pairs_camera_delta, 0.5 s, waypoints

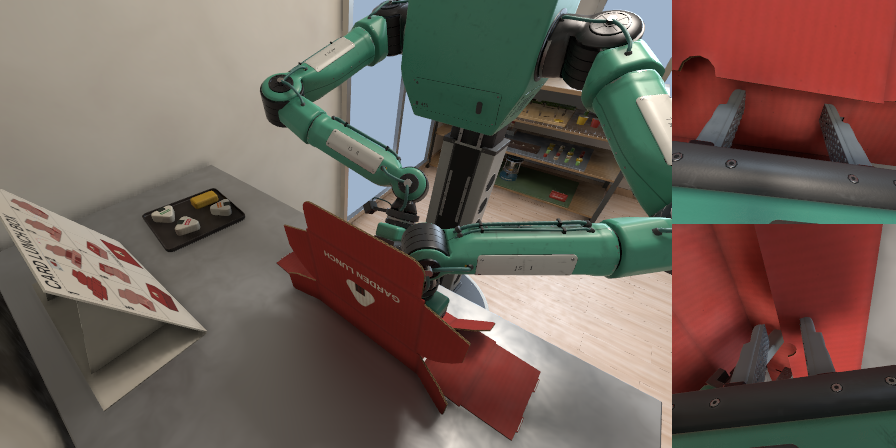R 104 121 685, -25 96 10, 57 6 82, 30. L 139 209 634, -1 79 61, 73 42 -54, 70. Base. Camera 570, 0 -79 -62

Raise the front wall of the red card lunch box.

R: position x=-11 y=+22 z=+5 rotation rx=-0.4 ry=-0.1 rz=+0.7 grip=+1 | L: position x=+2 y=+8 z=+9 rotation rx=+0.6 ry=+1.0 rz=-0.4 grip=+1 | base forward=+0 left=+0 turn_left=+0.0
